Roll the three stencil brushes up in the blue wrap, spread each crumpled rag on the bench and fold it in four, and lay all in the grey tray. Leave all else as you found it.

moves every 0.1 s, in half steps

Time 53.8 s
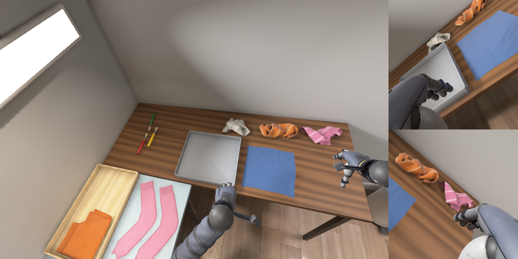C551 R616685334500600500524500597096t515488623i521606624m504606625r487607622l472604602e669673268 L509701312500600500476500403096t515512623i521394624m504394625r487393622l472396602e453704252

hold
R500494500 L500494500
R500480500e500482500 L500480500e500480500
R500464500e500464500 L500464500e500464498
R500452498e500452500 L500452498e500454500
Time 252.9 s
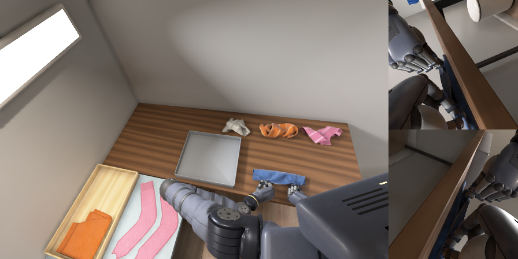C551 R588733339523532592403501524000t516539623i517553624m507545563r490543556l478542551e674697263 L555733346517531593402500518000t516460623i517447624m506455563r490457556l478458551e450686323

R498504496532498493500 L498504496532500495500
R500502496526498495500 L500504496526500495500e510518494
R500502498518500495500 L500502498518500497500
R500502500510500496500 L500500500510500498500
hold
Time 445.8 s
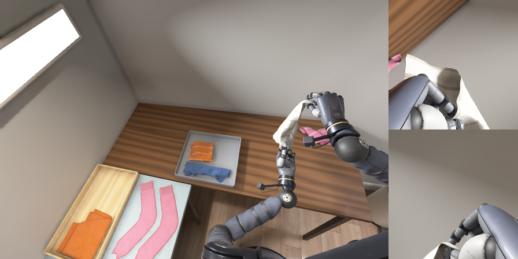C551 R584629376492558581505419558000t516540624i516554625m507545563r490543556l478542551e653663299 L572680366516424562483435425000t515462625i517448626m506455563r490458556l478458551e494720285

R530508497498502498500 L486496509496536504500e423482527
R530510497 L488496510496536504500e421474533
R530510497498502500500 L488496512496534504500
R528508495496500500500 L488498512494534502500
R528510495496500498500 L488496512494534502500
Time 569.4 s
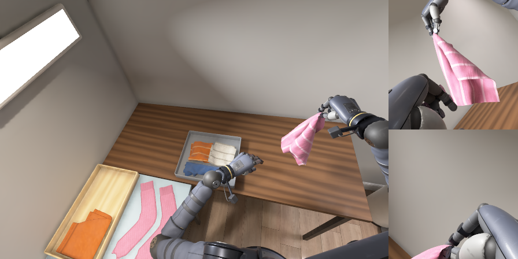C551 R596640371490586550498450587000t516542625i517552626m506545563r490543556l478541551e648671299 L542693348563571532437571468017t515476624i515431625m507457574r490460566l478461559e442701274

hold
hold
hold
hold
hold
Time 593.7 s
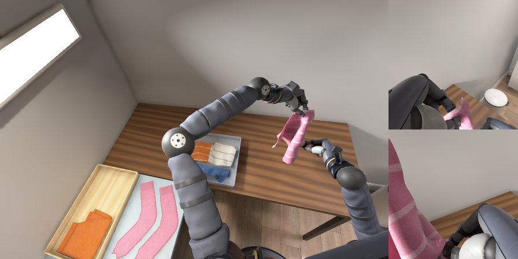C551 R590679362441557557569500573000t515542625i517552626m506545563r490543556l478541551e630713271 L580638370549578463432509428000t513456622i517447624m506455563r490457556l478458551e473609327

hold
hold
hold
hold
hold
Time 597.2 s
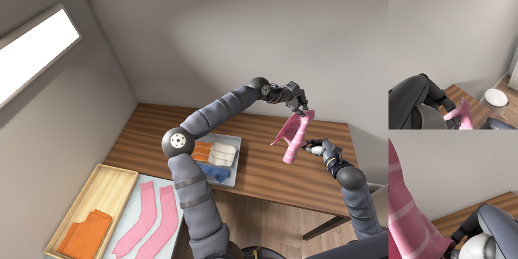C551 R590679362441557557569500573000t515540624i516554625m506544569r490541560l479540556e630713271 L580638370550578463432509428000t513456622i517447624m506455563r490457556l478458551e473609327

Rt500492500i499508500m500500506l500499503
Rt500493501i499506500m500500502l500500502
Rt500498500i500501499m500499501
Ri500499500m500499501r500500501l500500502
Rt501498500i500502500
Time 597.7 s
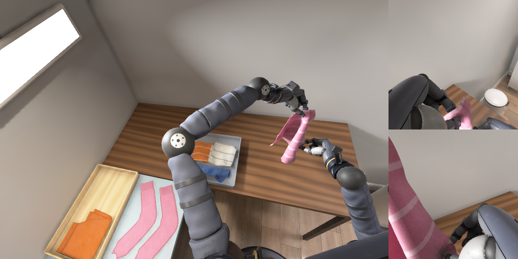C551 R590679362441557557569500572003t515534624i516560625m507544574r490540566l478539559e630713271 L580638370550578463432509428000t513456622i517447624m506455563r490457556l478458551e473609327

Rt500498500
R500500498t500495500i499505500
R502500496e516494499
R506504494502500502500t500493500i500507500e522498489
R510510492506500508500i500505500
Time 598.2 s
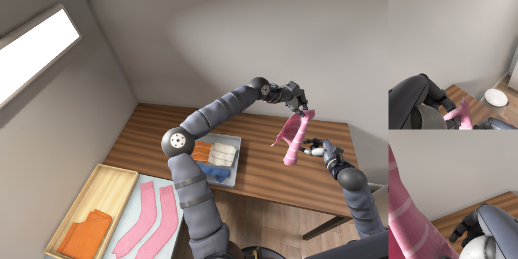C551 R590679361440556557569500572013t515527624i515567625m507543574r490540566l478539559e633712270 L580638370550578463432509428000t513456622i517447624m506455563r490457556l478458551e473609327

R510516488512500512500
R515520485515500515500
R515524483515500517500 L500498500
R515524485517500519500
R515522487515500517500
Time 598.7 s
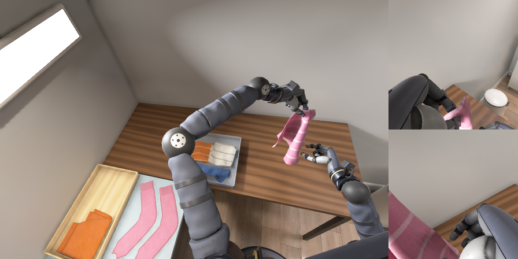C551 R593684358434540563569500572017t515524624i515569625m507543574r490540566l478539559e634718254 L581638370550578463432509428000t513456622i517447624m506455563r490457556l478458551e473609327

R513520486513500515500
R508514490510500510500
hold
hold
hold
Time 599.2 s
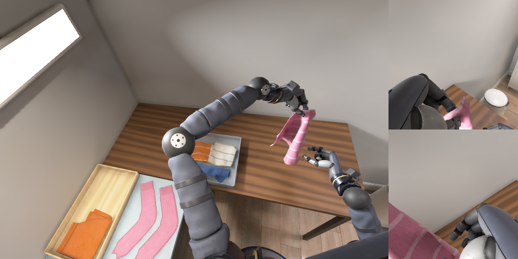C551 R595687356431531566569500572017t515524624i515569625m507543574r490540566l478539559e634720245 L581638370550578463432509428000t513456622i517447624m506455563r490457556l478458551e473609327

hold
hold
hold
hold
hold
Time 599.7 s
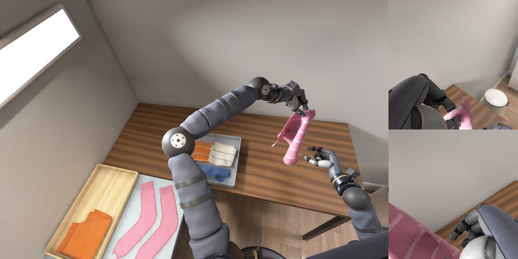C551 R595687356431531566569500572017t515524624i515569625m507543574r490540566l478539559e633720246 L581638370550578463432509428000t513456622i517447624m506455563r490457556l478458551e473609327

hold
hold
hold
hold
hold
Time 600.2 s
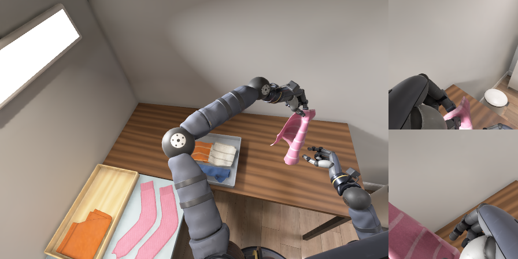C551 R595686356431531566569500572017t515524624i515569625m507543574r490540566l478539559e633720246 L581638370550578463432509428000t513456622i517447624m506455563r490457556l478458551e473609327

hold
hold
hold
hold
hold
hold
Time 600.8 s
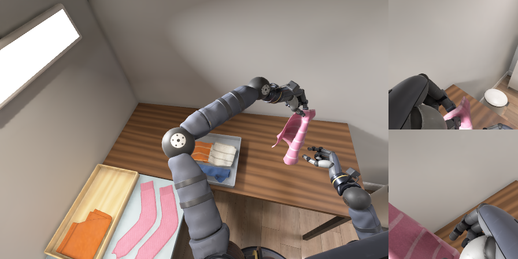C551 R595686356431531566569500572017t515524624i515569625m507543574r490540566l478539559e633720246 L581638370550578463432509428000t513456622i517447624m506455563r490457556l478458551e473609327

R500502500500494500500 L500500498500504500500
R502504502500486502500 L498498496500508500500e500518508
R504506504502478502500 L498498496500514500500e503528514
R504508506502472504500 L496498496500518500500
R504510504500468504500 L496498494500520500500
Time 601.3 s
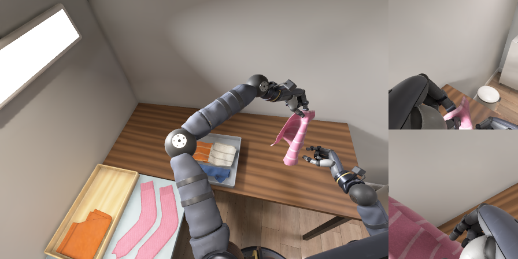C551 R595688357420529552555501583017t515524624i515569625m507543574r490540566l478539559e644716246 L580637369545579458424509436000t513456622i517447624m506455563r490457556l478458551e474614329

R504508504500468504500 L494496494502518500500
R502506504500470504500 L494498494502518502500e512522510
R500506504500470504500 L494498494500520502500
R502506504500468504500 L496498494500520500500
R504506504500468504500 L496496494500520500500
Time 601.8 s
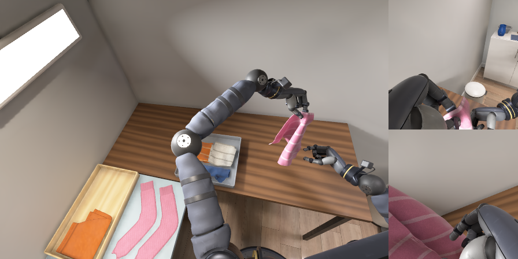C551 R595690357407526527529502596017t515524624i515569625m507543574r490540566l478539559e663702249 L578637367537579451414509450000t513456622i517447624m506455563r490457556l478458551e477618332

R504506504500470504500 L496498494500520500500e520520511
R500506506500470504500e517470527 L496498492500520500500e522528511
R498504506500470504500 L494498494502518500500e520522511
R494502504502470504500 L494498496502518500500
R490502504502468504500 L496498494500520500500
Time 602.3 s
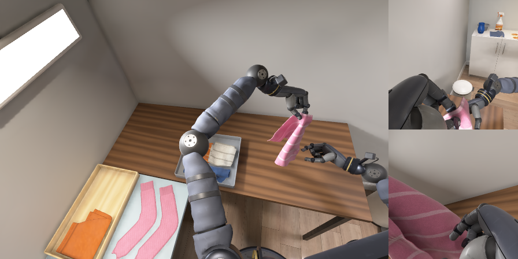C551 R594691357403523501502502600017t515524624i515569625m507543574r490540566l478539559e666696257 L576636365527580446406509466000t513456622i517447624m506455563r490457556l478458551e482623335

R488502504500468504500 L496496492500520500500
R486504503500468504500 L496496492500520502500
R484504503502470502500 L494498494500520502500e528512505
R480502503502470502500 L494498492500520500500
R480502503500470502500 L494498494502518500500
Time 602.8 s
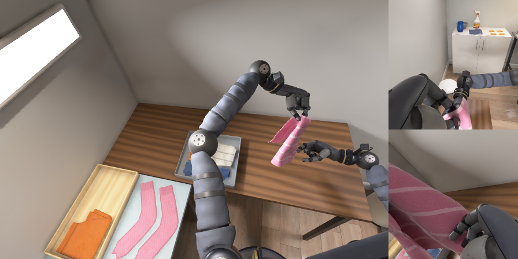C551 R590692357406520474473501596017t515524624i515569625m507543574r490540566l478539559e658698268 L575636363517580442402509484000t513456622i517447624m506455563r490457556l478458551e489625336

R478504503500468504500 L496496492502518500500
R478502501500470504500 L496496492500518500500
R480502501500476502500 L498498494500516500500t506477489
R486500501500482502500 L498498496500512502500
R492500500
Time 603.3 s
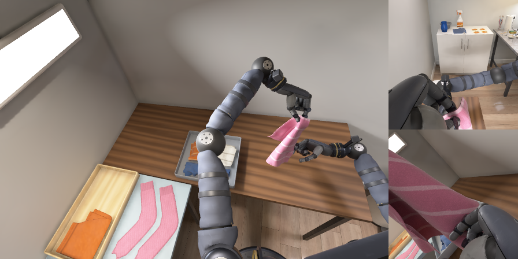C551 R586692357413517454453500588017t515524624i515569625m507543574r490540566l478539559e651695280 L574635362509580441400509496000t512456622i517447624m506455563r490457556l478458551e495625337

L498498498500502500500
hold
hold
hold
hold
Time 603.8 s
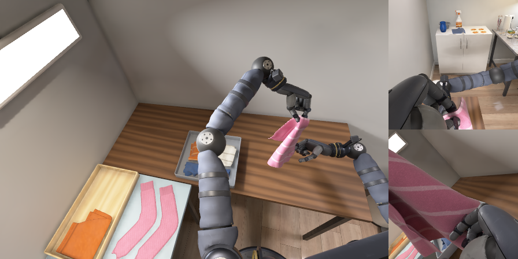C551 R586692357413517453453500588017t515524624i515569625m507543574r490540566l478539559e650695280 L574635362508580441400509497000t512455622i517447624m506455563r490457556l478458551e496625337

hold
L500500500
hold
hold
hold
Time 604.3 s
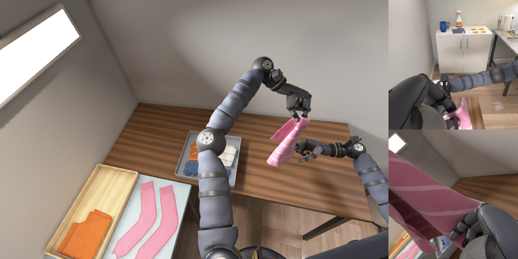C551 R586692357413517453453500588017t515524624i515569625m507543574r490540566l478539559e650695280 L574635362509580441400509497000t512455622i517447624m506455563r490457556l478458551e496625337

hold
hold
hold
hold
hold
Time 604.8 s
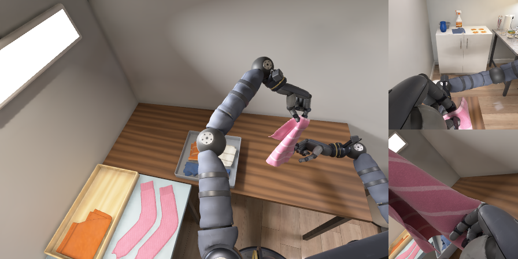C551 R586692357413517453453500588017t515524624i515569625m507543574r490540566l478539559e650695280 L574635362509580441400509497000t512455622i517447624m506455563r490457556l478458551e496625337

hold
hold
hold
hold
hold
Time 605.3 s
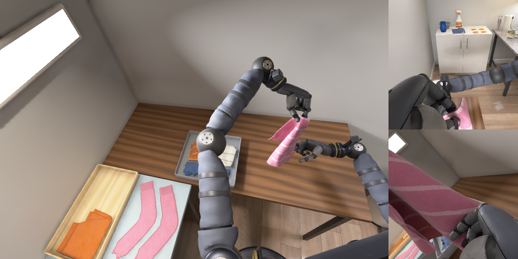C551 R586692357413517453453500588017t515524624i515569625m507543574r490540566l478539559e650695280 L574635362509580441400509497000t512455622i517447624m506455563r490457556l478458551e496625337

hold
hold
hold
hold
hold
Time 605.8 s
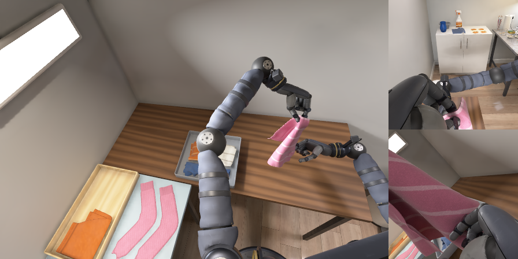C551 R586692357413517453453500588017t515524624i515569625m507543574r490540566l478539559e650695280 L574635362509580441400509497000t512455622i517447624m506455563r490457556l478458551e496625337

hold
hold
hold
hold
hold
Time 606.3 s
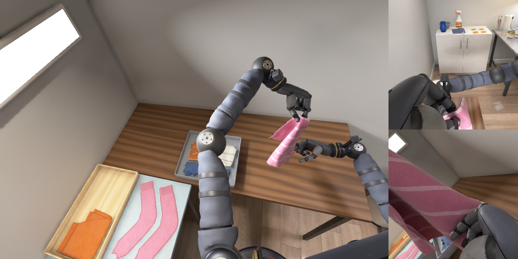C551 R586692357413517453453500588017t515524624i515569625m507543574r490540566l478539559e650695280 L574635362509580441400509497000t512455622i517447624m506455563r490457556l478458551e496625337

hold
hold
hold
hold
hold
hold
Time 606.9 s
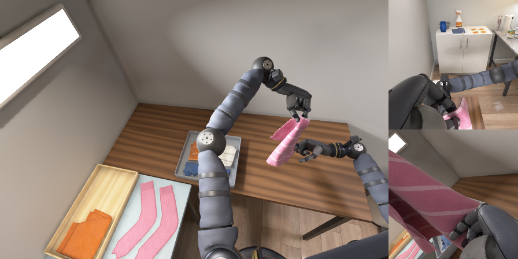C551 R586692357413517453453500588017t515524624i515569625m507543574r490540566l478539559e650695280 L574635362509580441400509497000t512455622i517447624m506455563r490457556l478458551e496625337

hold
hold
hold
hold
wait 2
R494498496
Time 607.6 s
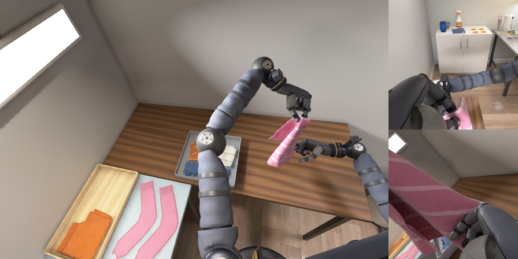C551 R586692357413517453453500588017t515524624i515569625m507543574r490540566l478539559e650695280 L574635362509580441400509497000t512455622i517447624m506455563r490457556l478458551e496625337

R488496492t500501500i500499500
R480496487t500505499i500495499m500500499r500500499
R477496485t500502500i500498500m499500500r499500500
R473498485t500504499i500496499l501500500
R473500485t500500501i500501501m500500501
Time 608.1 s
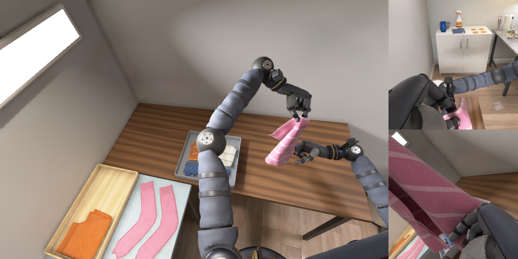C551 R581691354413517453453500588012t515527624i515566625m506543574r490540566l478539559e650697278 L574635362509580441400509497000t512455622i517447624m506455563r490457556l478458551e496625337

R473502485t500502500i500498500m500501500
R473504485t501506499i501493499m500500497r500500497l500500498
R476504487t500499500i499500500m500501500r501500500l500499500e502504496
R484504491i499503500m500500501
R494502496
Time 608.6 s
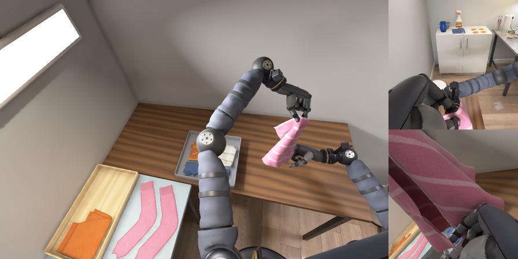C551 R574692350413517453453500588010t515529624i515565625m506544573r490540565l479539559e650699276 L573635362509580441400509497000t512455622i517447624m506455563r490457556l478458551e496625337

R496500498r500500501l500500501
hold
hold
hold
hold
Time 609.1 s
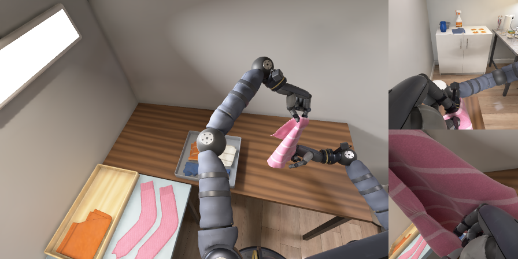C551 R574692350413517453453500588013t515527624i515566625m506544574r490540566l478539560e650699276 L574635362509580441400509497000t512455622i517447624m506455563r490457556l478458551e496625337

hold
hold
hold
hold
hold
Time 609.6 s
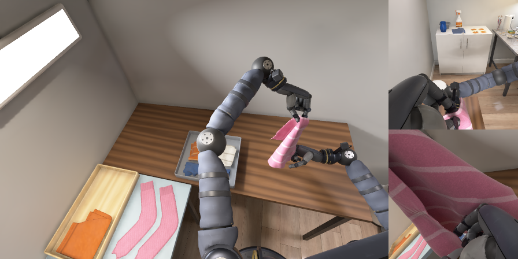C551 R574692350413517453453500588013t515527624i515566625m506544574r490540566l478539560e650699276 L574635362509580441400509497000t512455622i517447624m506455563r490457556l478458551e496625337

hold
hold
hold
hold
hold
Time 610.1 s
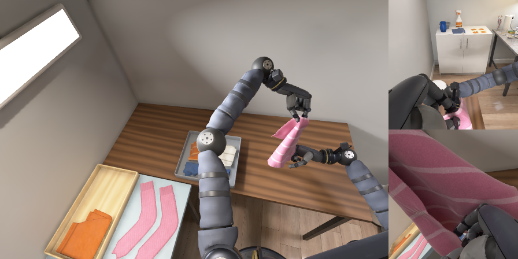C551 R574692350413517453453500588013t515527624i515566625m506544574r490540566l478539560e650699276 L574635362509580441400509497000t512455622i517447624m506455563r490457556l478458551e496625337

hold
hold
hold
hold
hold
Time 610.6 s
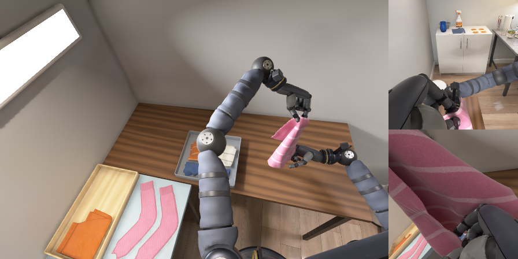C551 R574692350413517453453500588013t515527624i515566625m506544574r490540566l478539560e650699276 L574635362509580441400509497000t512455622i517447624m506455563r490457556l478458551e496625337

hold
R500500502t500503500i500497500
R500498504t501506499i501495499m500500499r500500499l501500499
R498498504t500503500i500498500m500500501r499500500l501500500
R498498504t500504500i500497500m500500501
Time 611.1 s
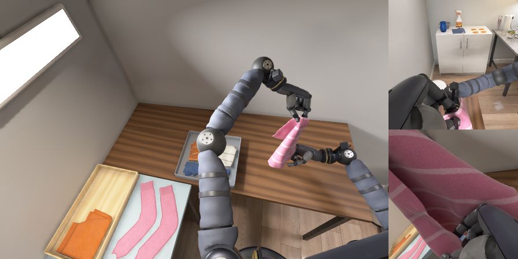C551 R574692351413517453453500588007t515531624i516563625m506544574r490540566l479539560e650699277 L574635362509580441400509497000t512455622i517447624m506455563r490457556l478458551e496625337

Ri500498501
Ri500497500
Rt500507498i501493498m500500498r500500499l500501499
Rt500502500i500497500m500500499r501500500l500501500
Rt501505499i501495499r500500499
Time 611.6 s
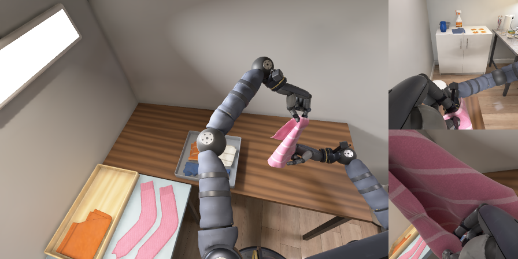C551 R574692351413517453453500588000t515537623i516558625m506544573r490540566l479539559e649699277 L574635362509580441400509497000t512455622i517447624m506455563r490457556l478458551e496625337

Rt501514495i502486495m500500498r500500497l500500498
Rt499500500i500499500m500500501r500501500l500499500
Rt500508497i501492497m500500499r500500499l500500499
Rt502516494i503485494m500500497r500500497l501500497
Ri503484493r500500497l501501497
